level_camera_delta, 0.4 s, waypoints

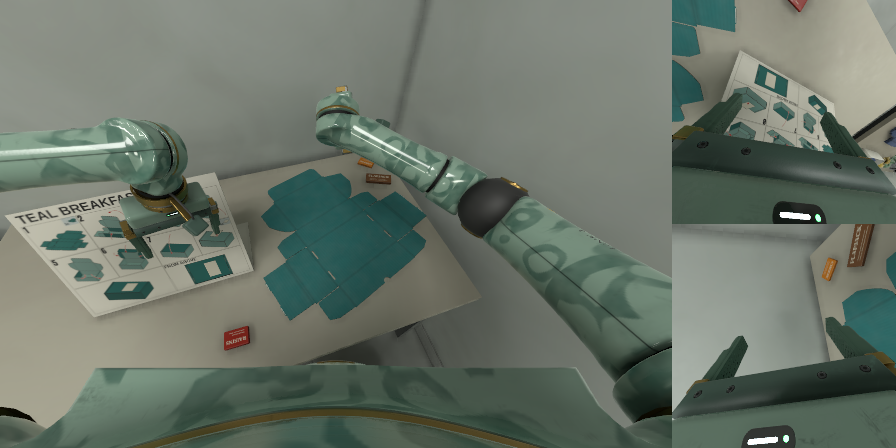R 29 322 561, 12 48 87, 13 86 -49, 110. L -307 385 238, -27 96 -5, -76 -24 -61, 110. Base. Head 0 54. Camera 637, 0 81 58, 100 0 0

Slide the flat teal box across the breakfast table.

R552535481461553548500 L500500500 B500500500
